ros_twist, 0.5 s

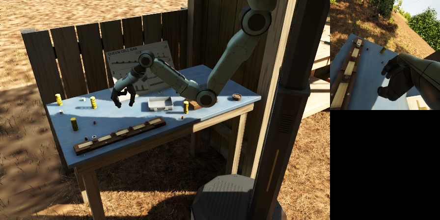R 639 174 949, 0 1 -100, 91 42 1, 38, tips 19 28 148, 31 85 149, 8 85 149, -13 48 80. Base. Camera -4 1171 1641, 33 -78 -53, -93 -38 -2

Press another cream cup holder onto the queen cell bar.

twist: {linear: {x: -0.038, y: -0.226, z: -0.018}, angular: {x: 0.00, y: 0.00, z: -0.17}}
gripper: {position: 0.038}
thumb: {thumb_x: 0.000, thumb_y: 0.000, thumb_z: 0.000}
index: {index_x: 0.000, index_y: 0.000, index_z: 0.000}
middle: {middle_x: 0.000, middle_y: 0.000, middle_z: 0.000}
ring: {ring_x: 0.000, ring_y: 0.000, ring_z: 0.000}
cmd_vel: {linear: {x: 0.000, y: 0.000}, angular: {z: 0.000}}
